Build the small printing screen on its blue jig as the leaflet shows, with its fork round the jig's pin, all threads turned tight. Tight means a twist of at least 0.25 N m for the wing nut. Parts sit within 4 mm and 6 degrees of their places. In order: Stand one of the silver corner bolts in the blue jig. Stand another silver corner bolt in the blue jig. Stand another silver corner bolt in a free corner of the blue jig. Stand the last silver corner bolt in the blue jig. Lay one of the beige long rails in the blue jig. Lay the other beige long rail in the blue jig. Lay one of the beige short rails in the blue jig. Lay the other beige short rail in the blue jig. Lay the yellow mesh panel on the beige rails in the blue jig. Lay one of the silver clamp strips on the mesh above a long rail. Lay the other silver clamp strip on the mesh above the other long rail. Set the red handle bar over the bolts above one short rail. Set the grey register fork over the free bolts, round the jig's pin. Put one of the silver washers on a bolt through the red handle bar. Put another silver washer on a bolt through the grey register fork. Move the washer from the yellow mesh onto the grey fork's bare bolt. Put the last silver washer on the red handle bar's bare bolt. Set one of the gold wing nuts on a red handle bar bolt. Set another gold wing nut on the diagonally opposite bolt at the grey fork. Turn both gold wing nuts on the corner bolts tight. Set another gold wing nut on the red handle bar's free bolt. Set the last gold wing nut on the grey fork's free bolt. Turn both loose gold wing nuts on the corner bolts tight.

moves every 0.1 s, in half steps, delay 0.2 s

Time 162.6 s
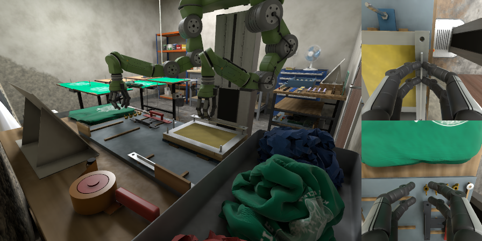C520 R412565497500600500564500577025t518479647i518521647m482521647r482479647e485515520 L530564447500600499565500576000t518506646i518493646m482493646r482506646e600527468

L501504502e502502499
hold
hold
hold
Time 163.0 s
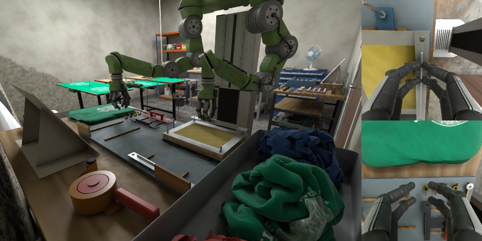C520 R412564497500600500564500577025t518479647i518521647m482521647r482479647e485515520 L530566447500600499565500576000t518506646i518493646m482493646r482506646e600528468

L503508501
L503518501t500483491i500527484m500526484r500475485
L503518501t500494497i500510496m500510496r500491496
L502514499t500501500i500499500m500499500r500501500
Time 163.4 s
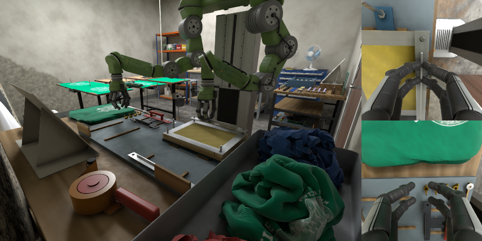C520 R412565497500600500564500577025t518479647i518521647m482521647r482479647e485515520 L530568447500600500565500576000t518506646i518492646m482493646r482506646e600529468

L502508499t500501500m500499500
Lt500501500i500498500m500499500r500501500
Lt500502500i500498500m500498500r500501500
Lt500506500i500495500m500495500r500505500
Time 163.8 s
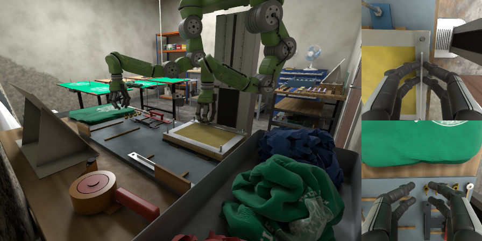C520 R412565497500600500564500577025t518479647i518521647m482521647r482479647e485515520 L530570447500600499565500576002t518509646i518490646m482490646r482509646e600530468

Lt500508500i500493500m500493500r500507500
Li500495500m500495500
hold
hold
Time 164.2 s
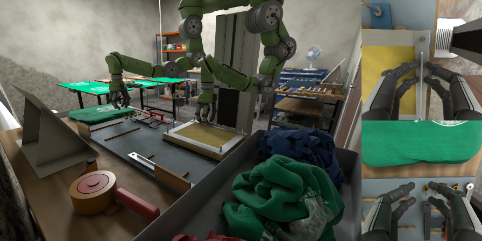C520 R412565497500600500564500577025t518479647i518521647m482521647r482479647e484515520 L530570447500600499565500576016t518516646i518485646m482485646r482515646e600530468

L501482502
L500466500t500498500i500502500m500502500r500499500
L493462490t500495499i500507498m500507498r500493498
L481466476t500499500i500501500m500501500r500499500
